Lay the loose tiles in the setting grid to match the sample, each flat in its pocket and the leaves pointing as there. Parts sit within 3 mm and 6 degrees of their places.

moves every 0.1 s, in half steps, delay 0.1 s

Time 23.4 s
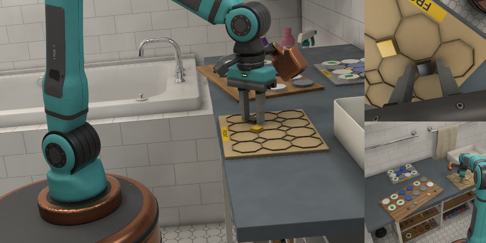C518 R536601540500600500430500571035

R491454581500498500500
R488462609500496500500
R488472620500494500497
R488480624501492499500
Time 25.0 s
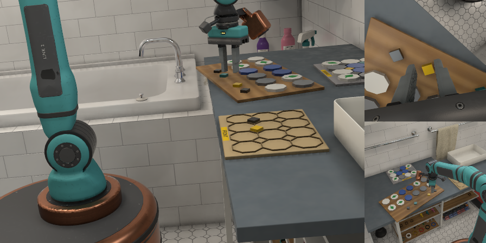C518 R529590623500600499420500560029

R489504627500492500500
R487508624500494500500
R489510617503494501500
R491512595503494501500
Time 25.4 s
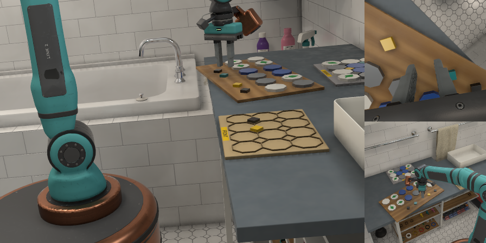C518 R527592645500600499417501556029

R493512569
R497514540
R498514520502498499500
hold
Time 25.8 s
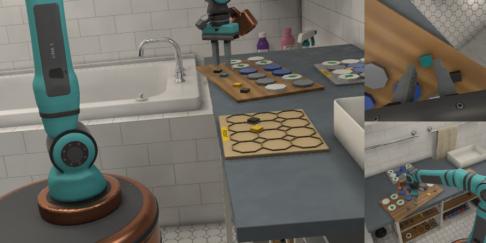C518 R526594657500600499416500554029

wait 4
R499498498
hold
hold
R499498498
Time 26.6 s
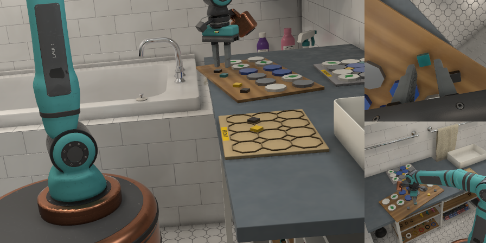C518 R526595657500600500415500553029

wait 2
R499516498
R498532497500498500500
R498536497
R499528498
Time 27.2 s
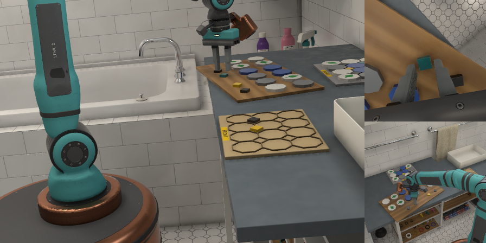C518 R526599657500600500415500553029

R499514498
hold
hold
R497498499500500500472
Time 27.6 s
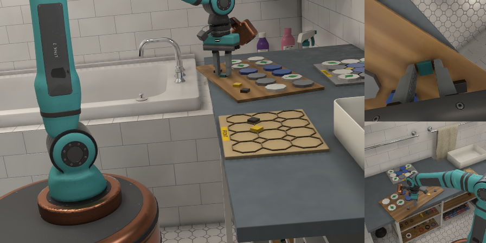C518 R526602657500600500415500553029

hold
hold
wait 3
R499480498
R501462490
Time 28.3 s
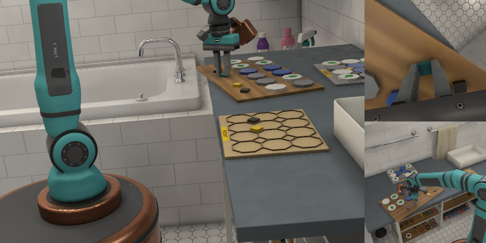C518 R526602657500600500415500553021

R509458457500502500500
R517466417
R524478386500506500500
R525486375500506500500
